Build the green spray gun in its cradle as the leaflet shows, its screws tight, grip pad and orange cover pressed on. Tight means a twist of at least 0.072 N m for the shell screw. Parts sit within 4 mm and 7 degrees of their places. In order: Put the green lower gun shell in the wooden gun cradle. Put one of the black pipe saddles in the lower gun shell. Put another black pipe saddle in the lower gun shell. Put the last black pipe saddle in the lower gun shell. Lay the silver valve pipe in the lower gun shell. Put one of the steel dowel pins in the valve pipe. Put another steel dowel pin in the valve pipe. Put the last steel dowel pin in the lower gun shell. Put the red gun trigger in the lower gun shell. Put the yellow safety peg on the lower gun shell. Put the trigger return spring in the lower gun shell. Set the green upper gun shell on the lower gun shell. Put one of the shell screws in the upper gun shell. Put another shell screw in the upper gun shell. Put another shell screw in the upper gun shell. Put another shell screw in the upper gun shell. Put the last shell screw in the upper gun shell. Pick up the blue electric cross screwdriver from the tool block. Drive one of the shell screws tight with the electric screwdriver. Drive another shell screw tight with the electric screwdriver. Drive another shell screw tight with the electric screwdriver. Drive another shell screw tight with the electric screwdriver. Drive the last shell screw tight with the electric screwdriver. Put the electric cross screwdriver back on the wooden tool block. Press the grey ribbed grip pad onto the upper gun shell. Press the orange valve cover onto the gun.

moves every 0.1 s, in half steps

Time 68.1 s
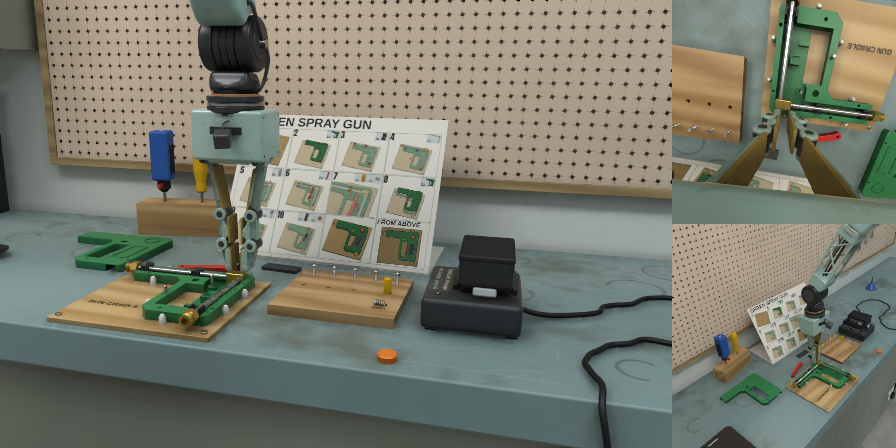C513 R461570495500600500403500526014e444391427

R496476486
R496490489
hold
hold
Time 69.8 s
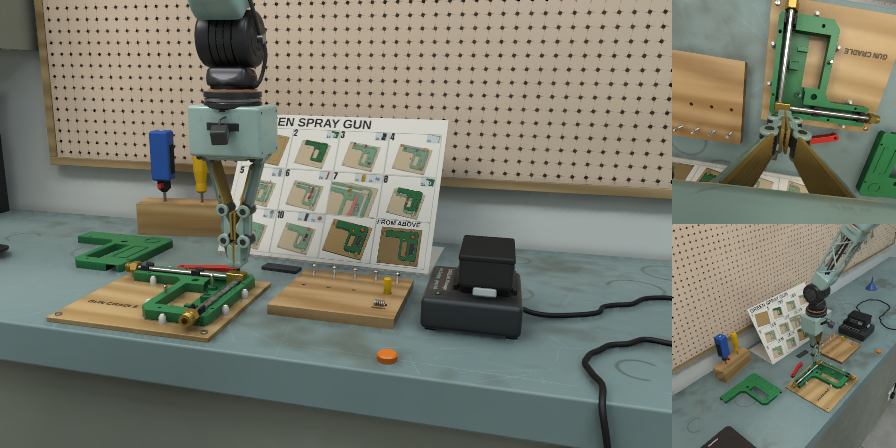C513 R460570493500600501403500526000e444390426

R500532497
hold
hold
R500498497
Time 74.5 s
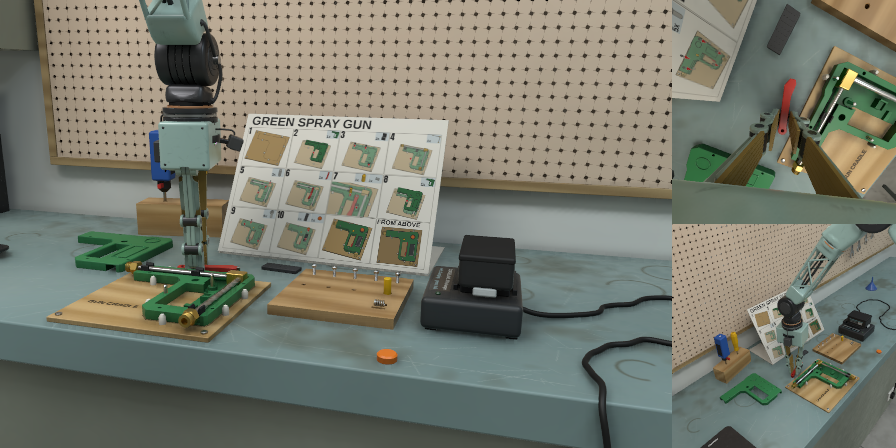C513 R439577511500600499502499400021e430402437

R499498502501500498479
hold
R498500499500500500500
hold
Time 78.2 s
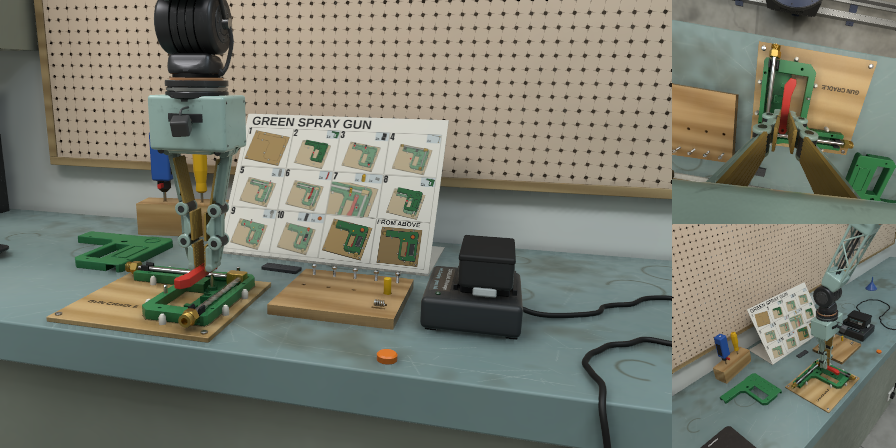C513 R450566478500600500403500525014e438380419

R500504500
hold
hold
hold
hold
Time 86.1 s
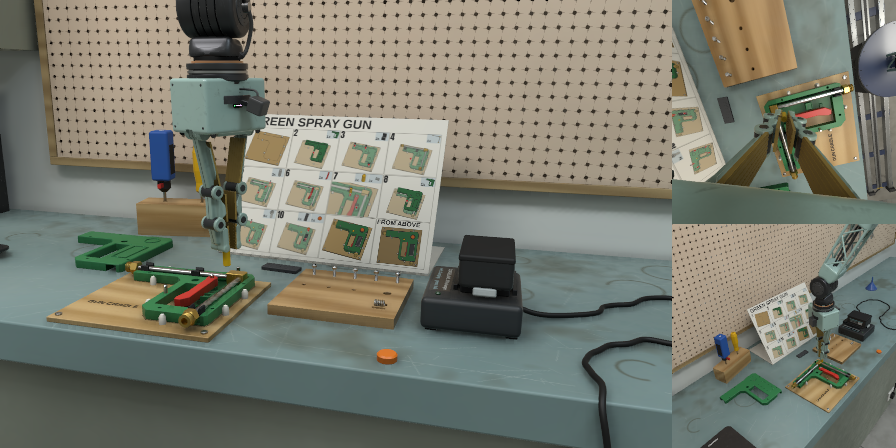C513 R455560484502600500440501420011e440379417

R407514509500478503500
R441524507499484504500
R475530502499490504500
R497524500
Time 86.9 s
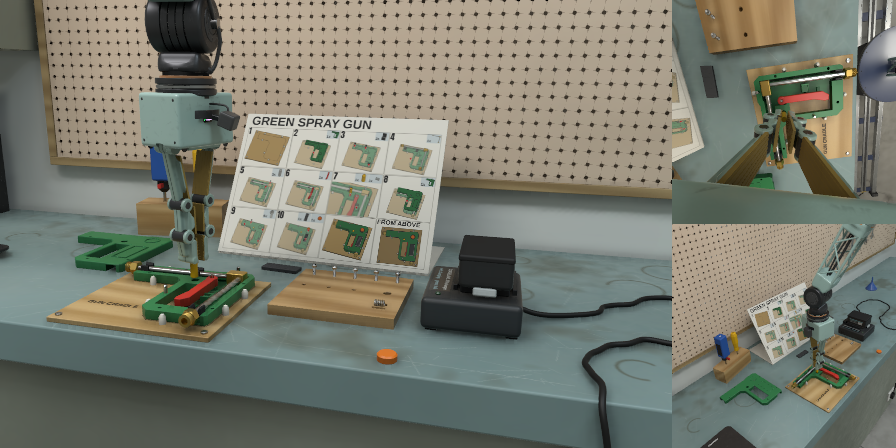C513 R444565485500600500449500414011e433382422

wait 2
R500502500
R502506501
R502512501
R502518501
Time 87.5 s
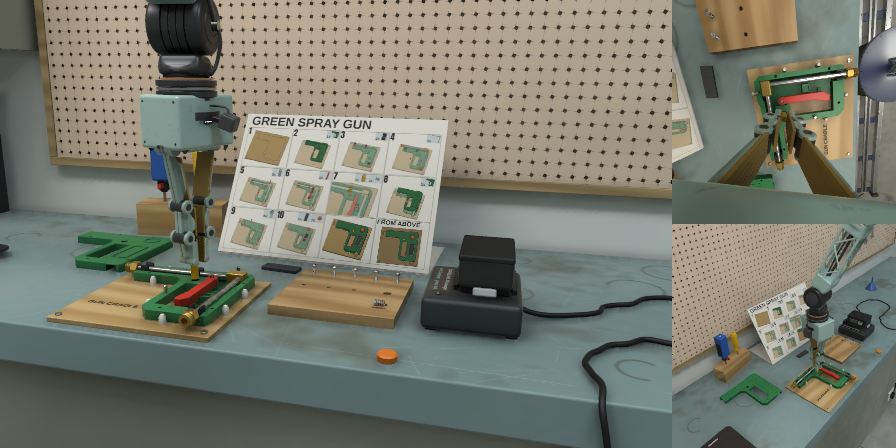C513 R444566486500600500449499414011e434383422

R500520500
R500518500
R500510500
R500504500
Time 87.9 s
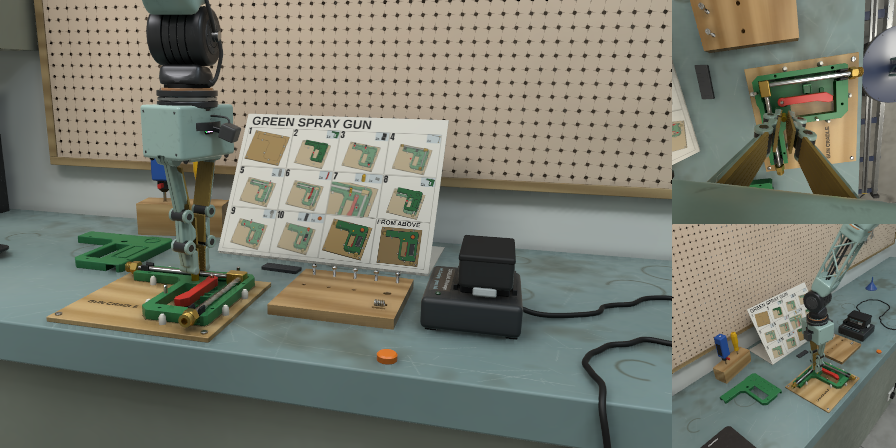C513 R444569486500600500449499414011e434385424

hold
hold
R500500500500500500510
hold
hold
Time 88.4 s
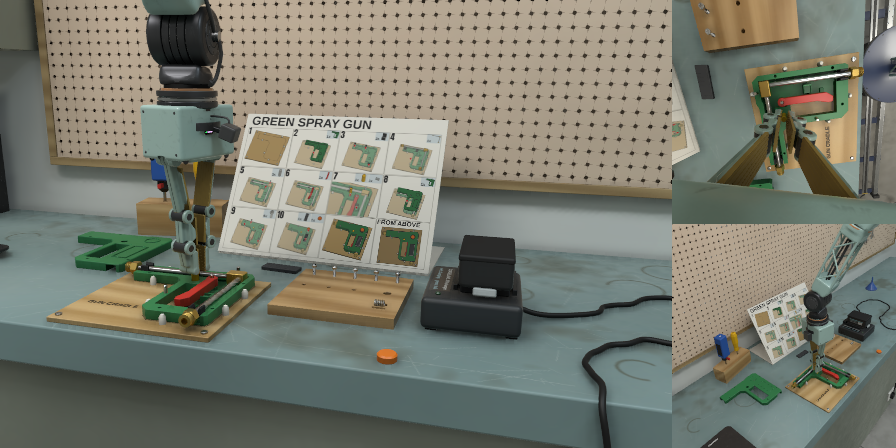C513 R445569486500600500449500414014e434385424

hold
hold
hold
R500490500
R500468500
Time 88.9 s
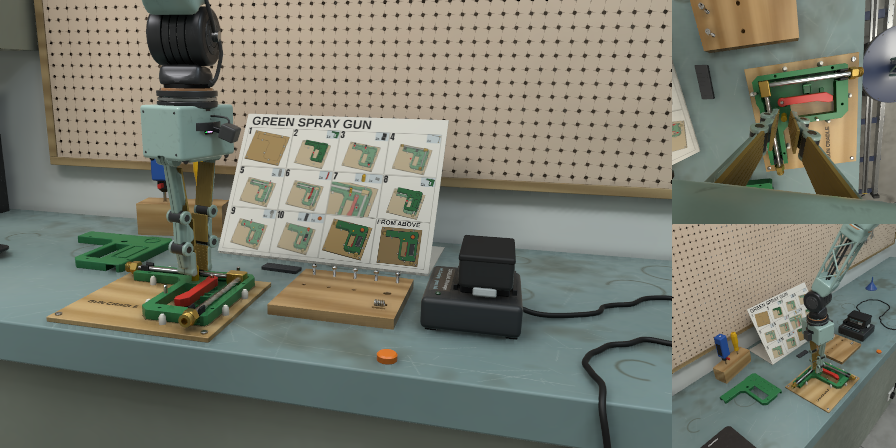C513 R445569486500600500449500414021e434384424

R519456493500498497500
R551460484498494493500
R583478475495490490500
R603490471494490489500
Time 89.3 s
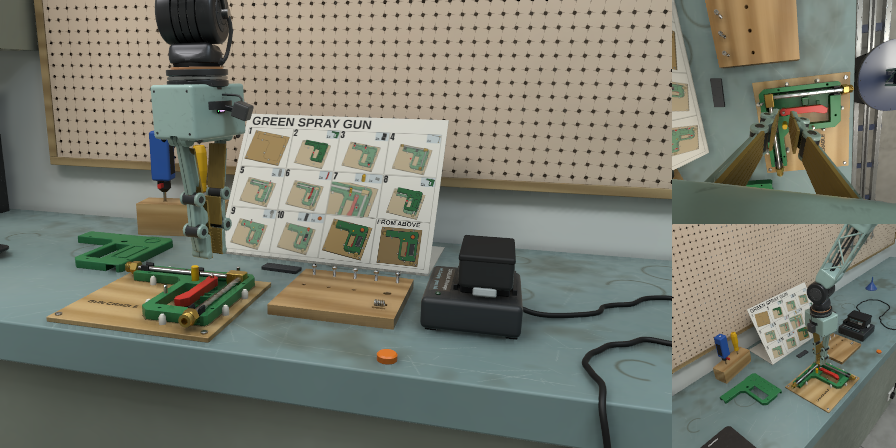C513 R451562484503600499451501413021e437379419

R608500468494490489500
R611504467495490488500
R611502467495490485500
R611502467495490485500
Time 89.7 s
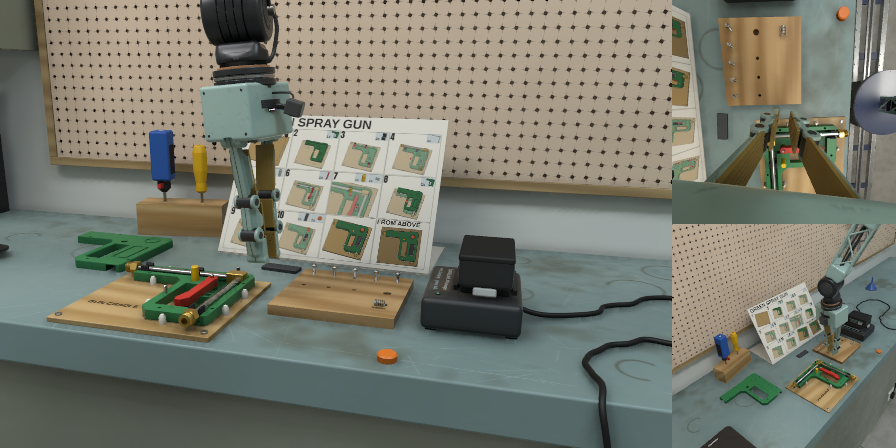C513 R476561476510599496459501409021e448379416

R610502466495490485500
R611504467493490486500
R610502469495490485500
R611502467495490485500
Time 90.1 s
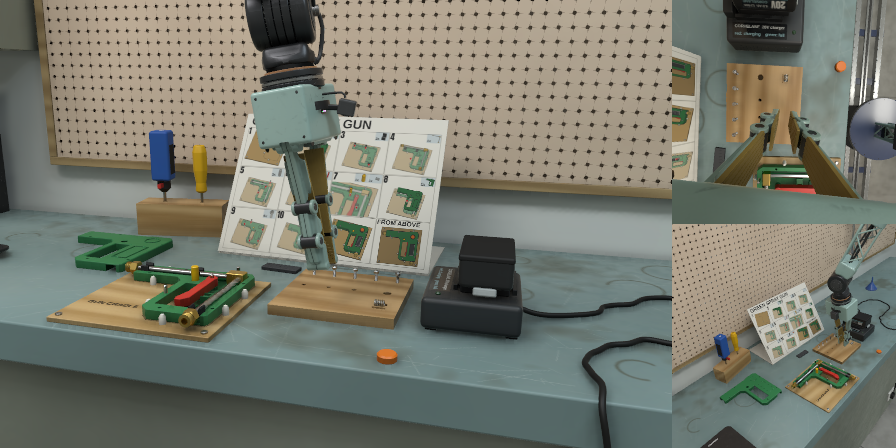C513 R498562469518598494465500406021e458381414

R604506466495490485500
R596516473495490485500
R570528481495492488500
R535532491498494490500
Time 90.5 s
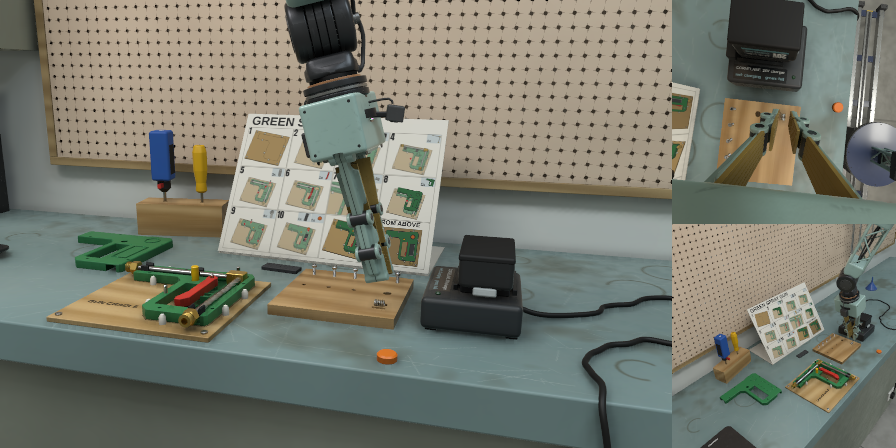C513 R517565463525597492472500404021e467384412

R510528498
hold
hold
hold
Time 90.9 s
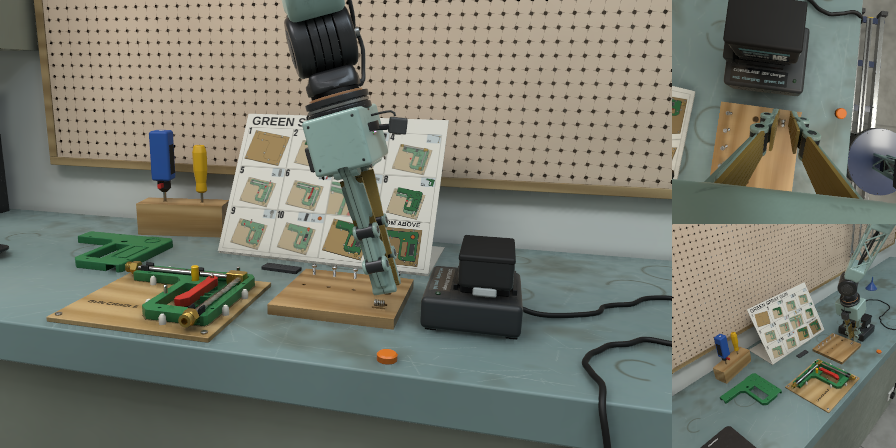C513 R518568463528596492473500404021e468386414

hold
hold
hold
hold
R499508502500500500494
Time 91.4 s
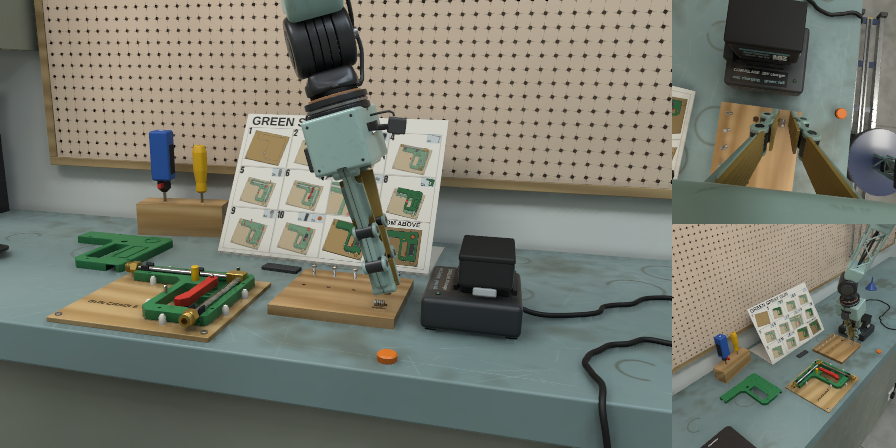C513 R518568463528596493473500404021e468386414

R499518502
R500526500
R500526500
R500516500
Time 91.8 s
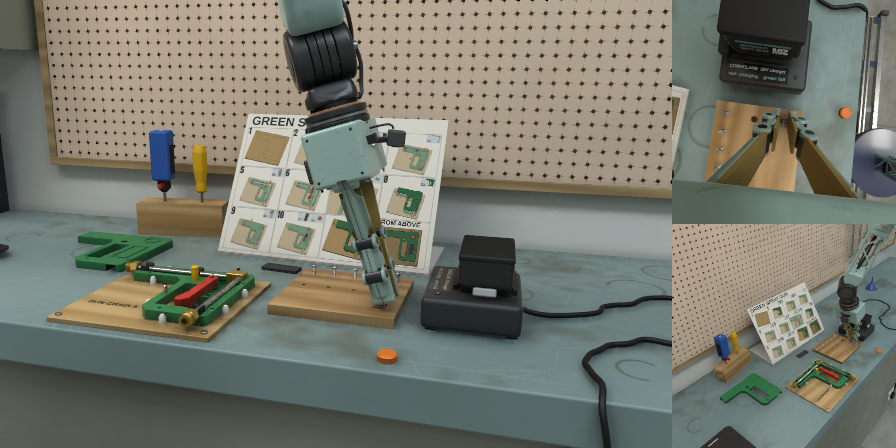C513 R518572463528596492473500404015e469389417

R500506500
R500500500
R500500500500500500485
hold
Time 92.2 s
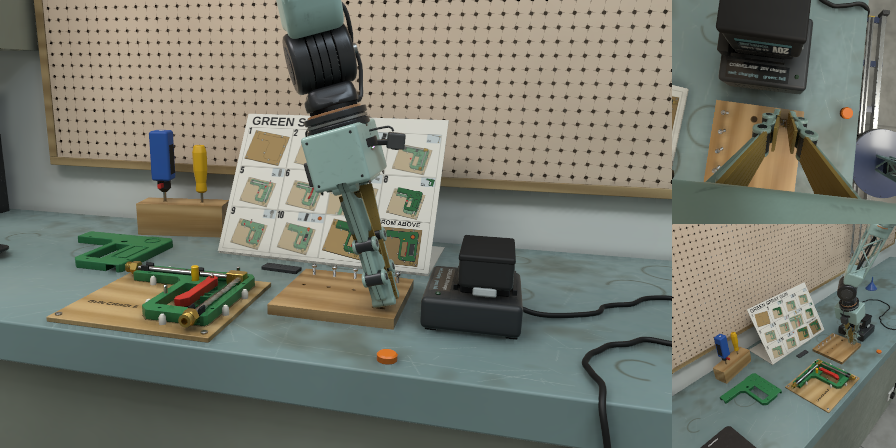C513 R518573463528596492473500404015e469390417

hold
hold
hold
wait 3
R500484500
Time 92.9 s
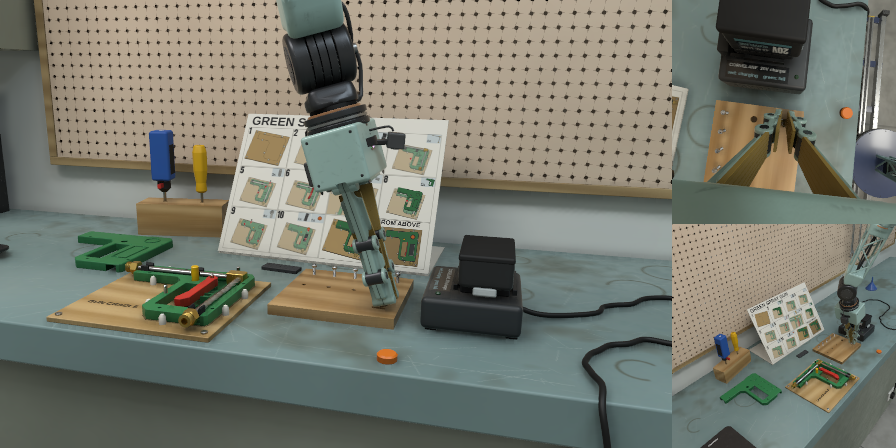C513 R518573463528596492473500404010e469390417

R496468502
R472452502
R442454505
R413468508
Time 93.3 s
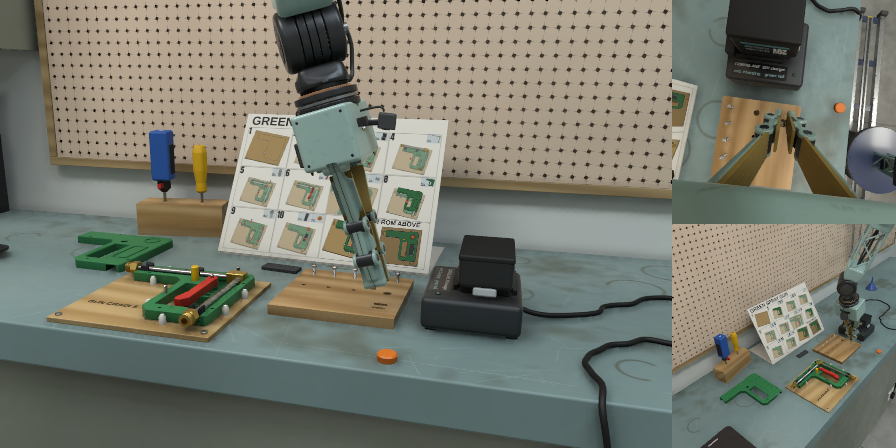C513 R513565464528596493473501404010e464383414

R394486511497498500500
R384500510
R382500510
R383500509
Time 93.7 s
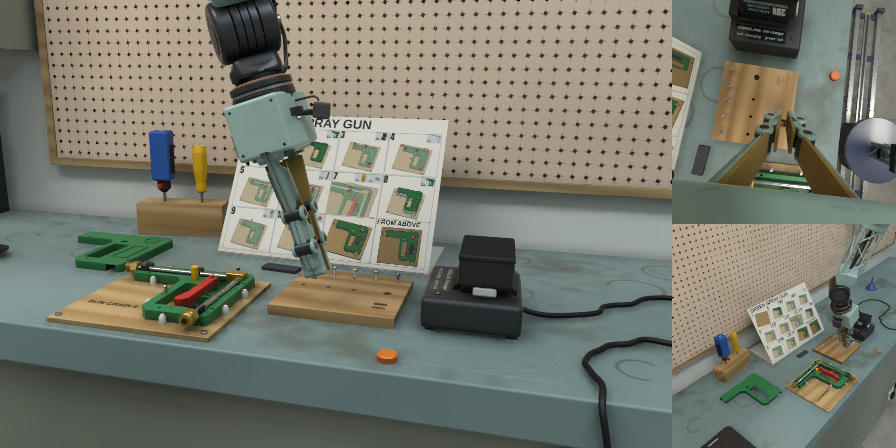C513 R490563466530595493474501403010e448380416

R384502510
R383502509
R384502510
R393508510
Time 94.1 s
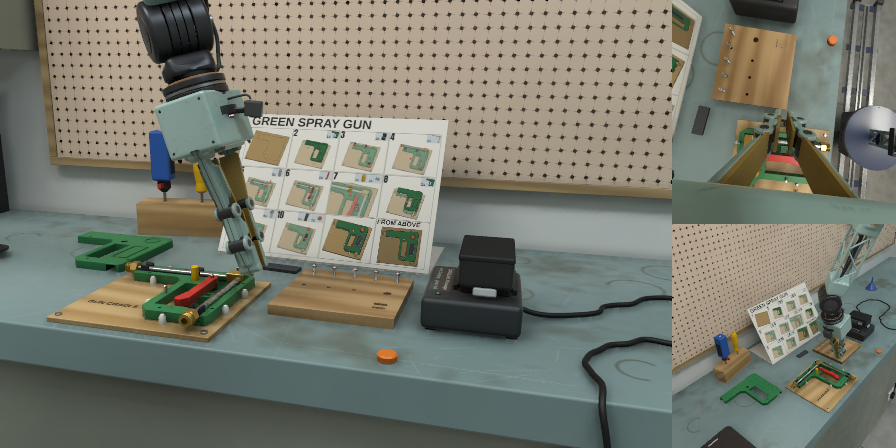C513 R466563468530595493474501403010e432379419

R407516509
R441526504
R473532500
R496524499
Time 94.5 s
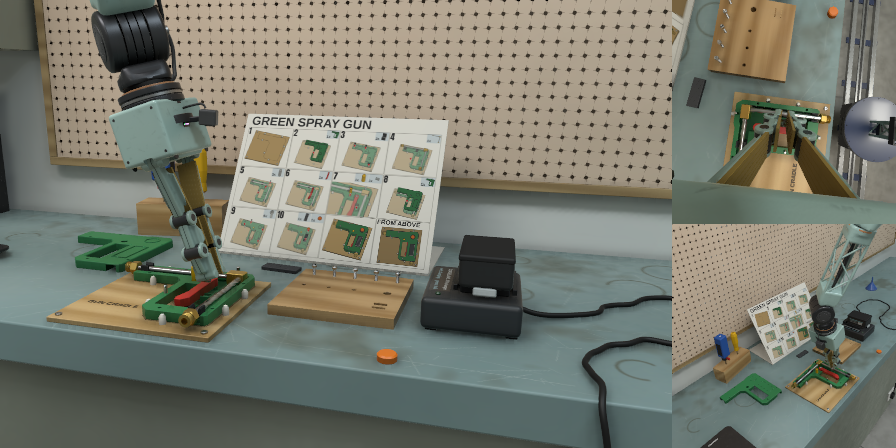C513 R453567469529595492474500403010e423382423

R500510500500498503500
hold
hold
hold
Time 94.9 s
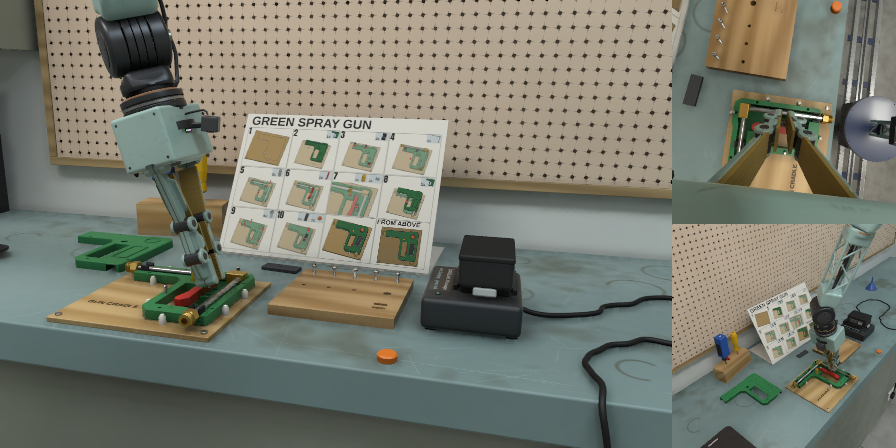C513 R453569469528596492475500403010e424382423

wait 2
R501502498
R503506500
R502512501
R500514500
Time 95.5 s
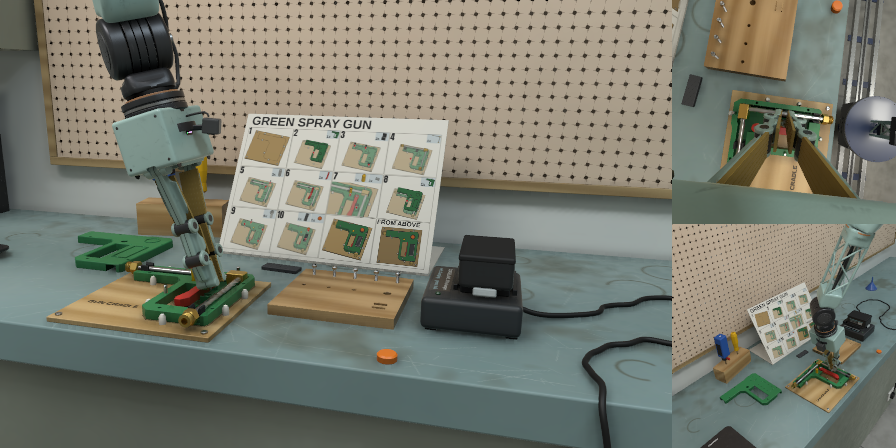C513 R453570469528596492475500403010e424383424

R500516500
R500514500
hold
hold
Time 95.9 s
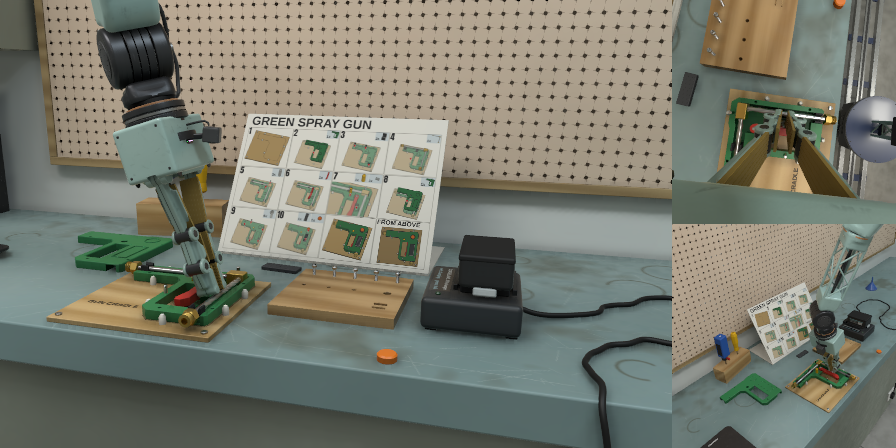C513 R453572469528596492475499403010e424385426

hold
hold
R500500500500502500510
R500500500500500500506
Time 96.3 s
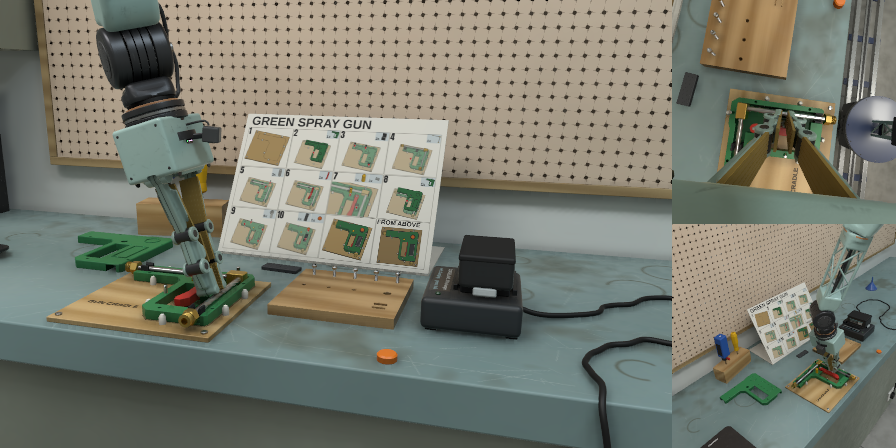C513 R453572469528596492474500403011e424385425

R500500500500500500500
hold
R500488500
R500468500
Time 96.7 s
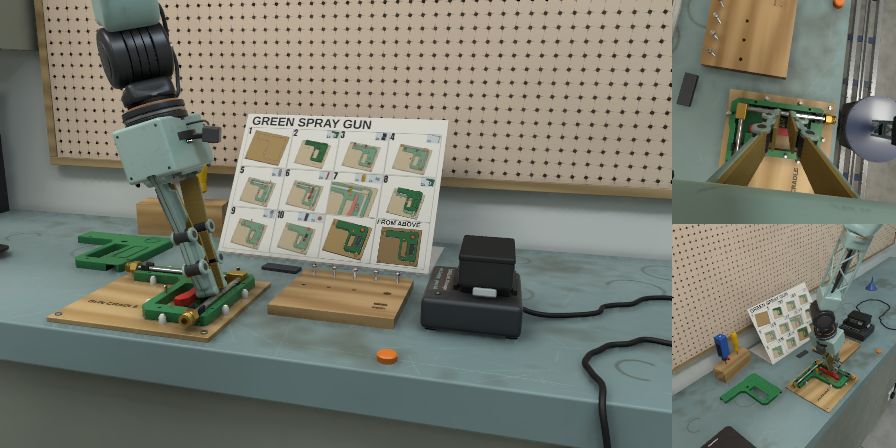C513 R453572469528596492474500403016e424384425

R495454506502508501540
R484458518503520503540
R471474536506532502540
R459488549506536502540
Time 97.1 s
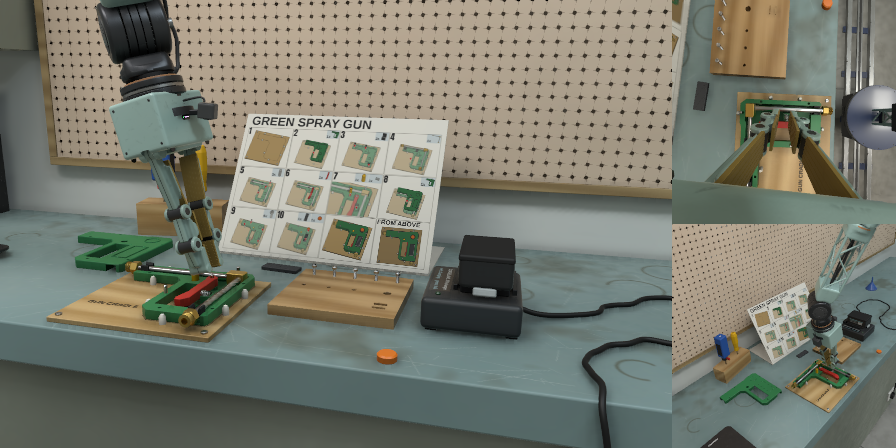C513 R450564473526596492463502407026e423380421

R454498558506538505540
R451500561506538505540
R451498561507536504540
R450500560507536504540
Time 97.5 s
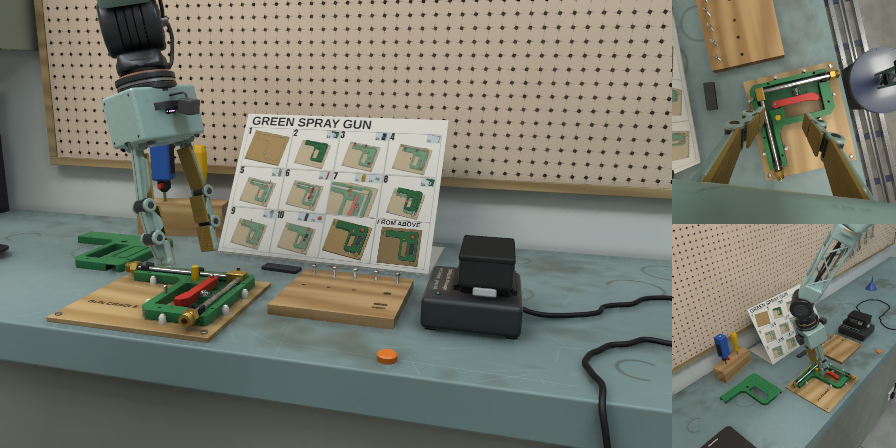C513 R440563485521597489439504421084e419385426

R453500560509536505540
R451498561510536506534
R451500561510536506500
R453500560509536505500
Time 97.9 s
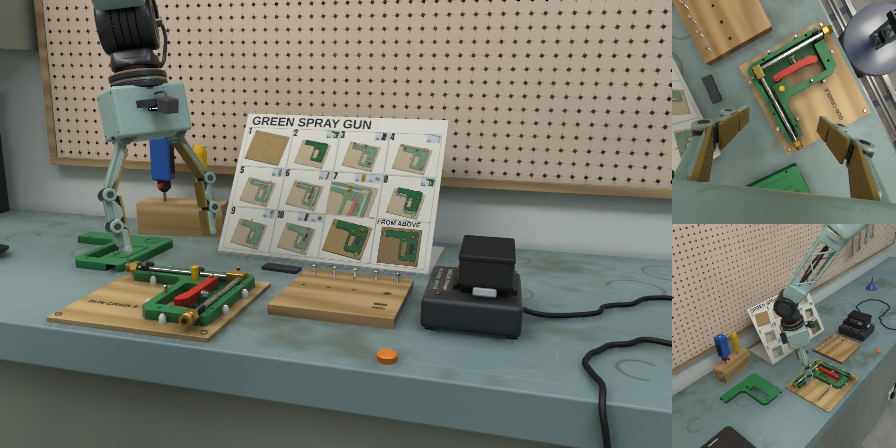C513 R430563497516598489420506440132e415390430

R454498561509538505500
R453498560509536505500
R451498561509536505500
R453500560509536505500
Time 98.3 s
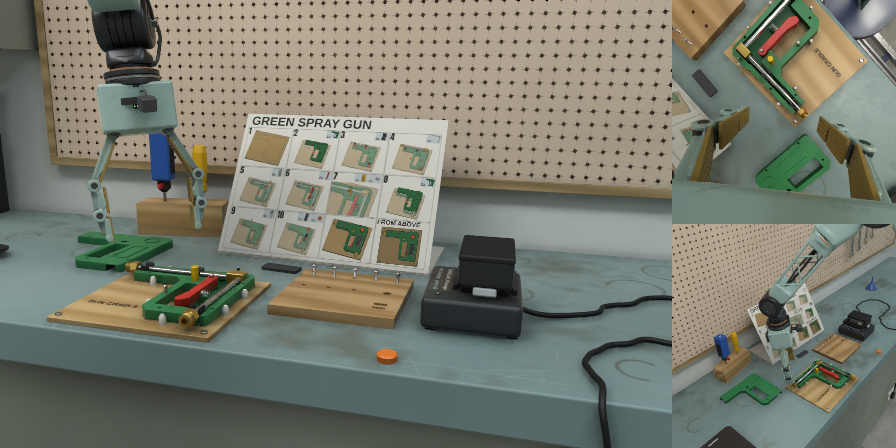C513 R421562509511599490407506463132e412396434

R451500561509536505500
R453500560512536505500
R451498561512536505500
R451498558509536505500
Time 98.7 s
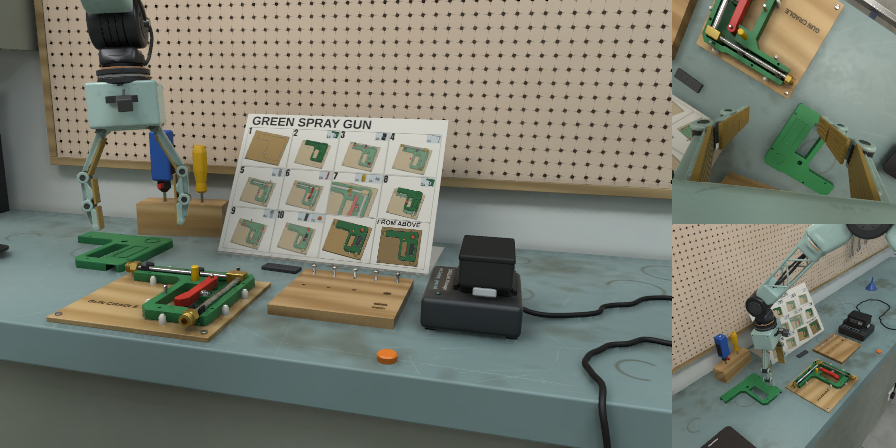C513 R411562522506600493401505489132e408401438

R453500560509536505500
R453500560509538505500
R458506554509536505500
R469518542509532505500
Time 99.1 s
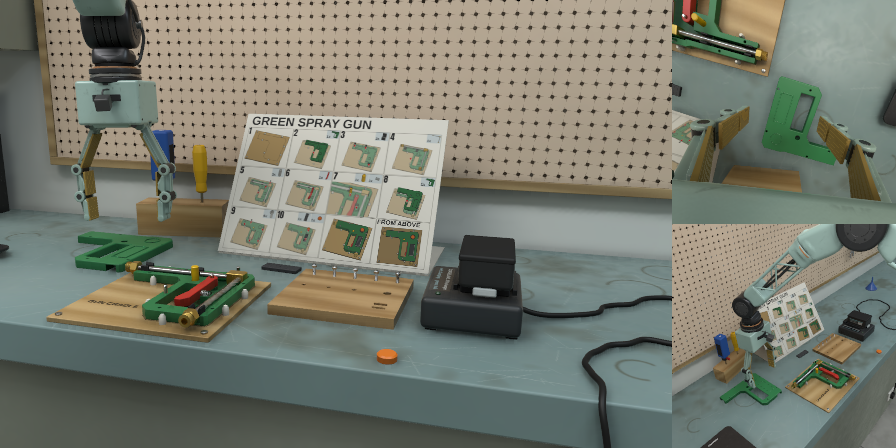C513 R401562534502600496401503516132e405408442

R482526524509524505500
R492530509507514504500
R499522502
R500510500
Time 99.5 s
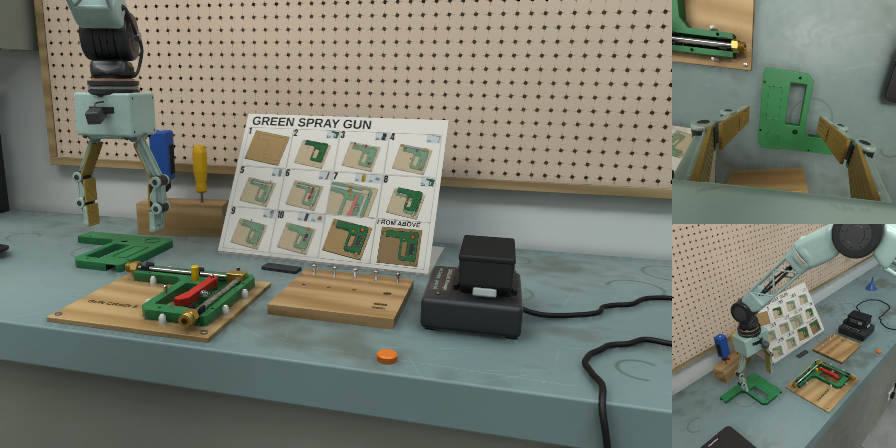C513 R399567537500600499404500528132e404411444

hold
R500500500
hold
hold
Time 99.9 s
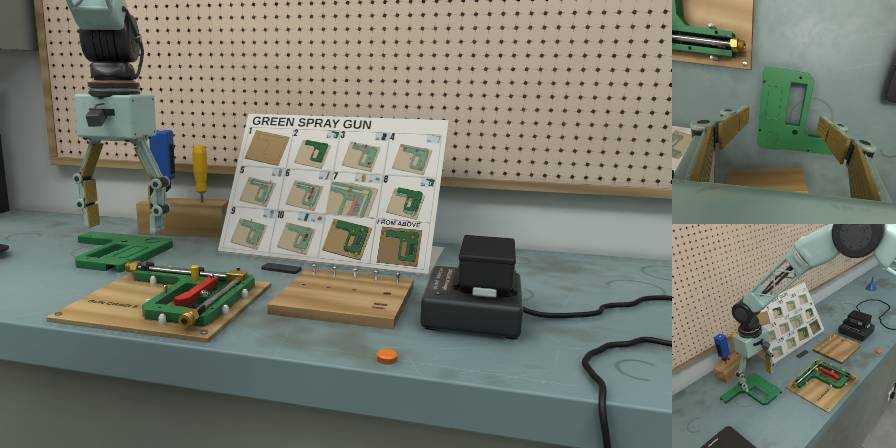C513 R399568537500600500404500528132e404411443

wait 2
R500526500500502500486
R500550500
R500562500
R501546498
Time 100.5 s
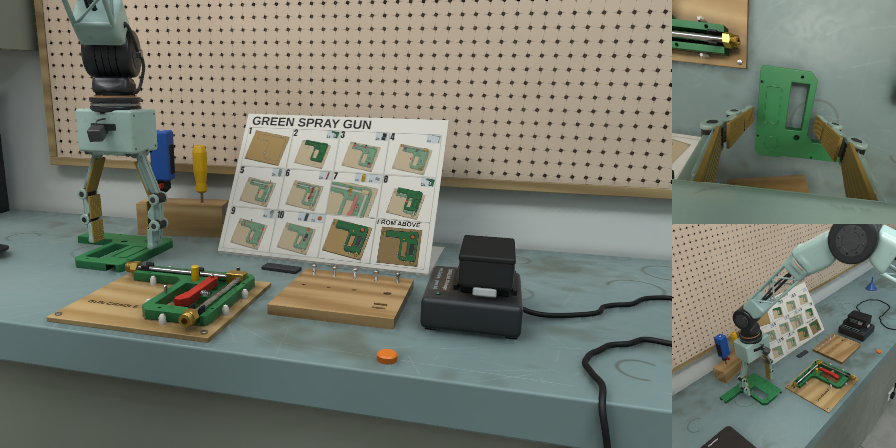C513 R399576537500600499404500529118e404416446

R500522500
R500510500
hold
R500500500500500500460
